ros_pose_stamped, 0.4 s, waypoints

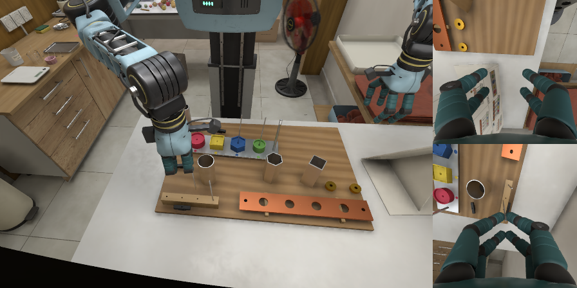R 554 -41 207, 0 0 -100, 96 26 0, 0, tips 19 -8 131, 19 9 131, -19 8 131, -19 -6 132. L 294 451 195, 0 0 -100, -100 -10 0, 55, tips 18 36 130, 19 -36 131, -19 -36 131, -19 36 131. Base. Camera 816 97 608, -63 -14 -76, -16 99 -4
right_pose: {position: {x: 0.5540, y: -0.0413, z: 0.2067}, orientation: {x: 0.607, y: 0.795, z: 0.000, w: 0.001}}
right_gripper: {position: 0.0004}
right_thumb: {thumb_x: 0.0185, thumb_y: -0.0076, thumb_z: 0.1310}
right_index: {index_x: 0.0186, index_y: 0.0090, index_z: 0.1315}
right_middle: {middle_x: -0.0186, middle_y: 0.0080, middle_z: 0.1312}
right_ring: {ring_x: -0.0186, ring_y: -0.0056, ring_z: 0.1315}
left_pose: {position: {x: 0.2942, y: 0.4515, z: 0.1947}, orientation: {x: 0.741, y: -0.671, z: 0.000, w: 0.000}}
left_gripper: {position: 0.0555}
left_thumb: {thumb_x: 0.0181, thumb_y: 0.0359, thumb_z: 0.1304}
left_index: {index_x: 0.0186, index_y: -0.0358, index_z: 0.1307}
left_middle: {middle_x: -0.0186, middle_y: -0.0359, middle_z: 0.1307}
left_ring: {ring_x: -0.0186, ring_y: 0.0355, ring_z: 0.1309}
base: {forward: 0.0000, left: 0.0000, turn_left: 0.000}

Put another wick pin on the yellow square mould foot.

right_pose: {position: {x: 0.4969, y: -0.0356, z: 0.2562}, orientation: {x: 0.606, y: 0.795, z: -0.002, w: 0.000}}
right_gripper: {position: 0.0000}
right_thumb: {thumb_x: 0.0185, thumb_y: -0.0060, thumb_z: 0.1304}
right_index: {index_x: 0.0186, index_y: 0.0070, index_z: 0.1300}
right_middle: {middle_x: -0.0186, middle_y: 0.0056, middle_z: 0.1304}
right_ring: {ring_x: -0.0186, ring_y: -0.0032, ring_z: 0.1306}
left_gripper: {position: 0.0558}
left_thumb: {thumb_x: 0.0181, thumb_y: 0.0360, thumb_z: 0.1304}
left_index: {index_x: 0.0186, index_y: -0.0361, index_z: 0.1307}
left_middle: {middle_x: -0.0186, middle_y: -0.0364, middle_z: 0.1307}
left_ring: {ring_x: -0.0186, ring_y: 0.0358, ring_z: 0.1309}
base: {forward: -0.0001, left: 0.0001, turn_left: 0.000}
